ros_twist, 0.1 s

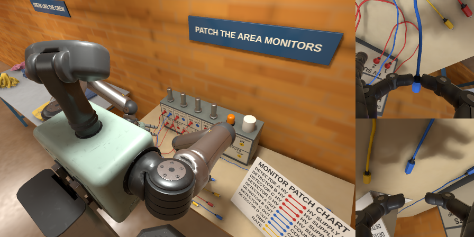R 469 -130 75, 42 -41 -81, 80 59 12, 26, tips 0 -23 129, 23 100 132, 0 21 130, -23 103 129. L 424 319 201, 44 24 -86, -58 81 -7, 7, tips 0 17 131, 23 -77 146, 0 -9 132, -23 -85 142. Base. Camera -75 -415 1071, 55 48 -68, 59 -80 -9

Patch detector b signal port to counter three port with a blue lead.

right_twist: {linear: {x: 0.021, y: 0.003, z: -0.080}, angular: {x: 0.02, y: 0.00, z: -0.40}}
right_gripper: {position: 0.026}
right_thumb: {thumb_x: 0.000, thumb_y: 0.000, thumb_z: 0.000}
right_index: {index_x: 0.000, index_y: 0.000, index_z: 0.000}
right_middle: {middle_x: 0.000, middle_y: 0.000, middle_z: 0.000}
right_ring: {ring_x: 0.000, ring_y: 0.000, ring_z: 0.000}
left_twist: {linear: {x: 0.000, y: 0.000, z: 0.000}, angular: {x: 0.00, y: 0.00, z: 0.00}}
left_gripper: {position: 0.000}
left_thumb: {thumb_x: 0.000, thumb_y: 0.000, thumb_z: 0.000}
left_index: {index_x: 0.000, index_y: 0.000, index_z: 0.000}
left_middle: {middle_x: 0.000, middle_y: 0.000, middle_z: 0.000}
left_ring: {ring_x: 0.000, ring_y: 0.000, ring_z: 0.000}
cmd_vel: {linear: {x: 0.000, y: 0.000}, angular: {z: 0.00}}
